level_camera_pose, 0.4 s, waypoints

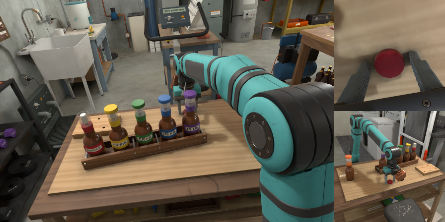R 48 527 768, 0 100 0, -100 0 -7, 58. Camera 553, -5 56 83, 100 8 0
R512632442500600500400500493058

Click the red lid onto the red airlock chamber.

R512632442500600500400500493008
